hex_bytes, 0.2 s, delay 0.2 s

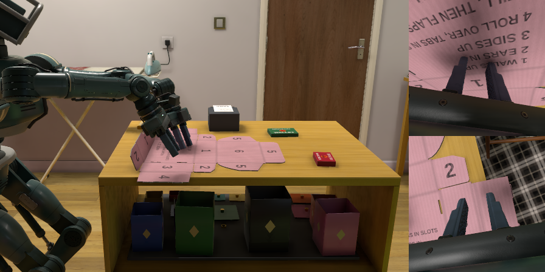R -86 407 1189, 50 86 -2, -5 1 -100, 30. L -64 465 1422, 36 90 -23, 54 -1 84, 30. Base. Camera 483, 0 29 96, 100 0 0

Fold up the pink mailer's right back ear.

8C186D9777F07E27E3BA2800800800800800800BA2800800800
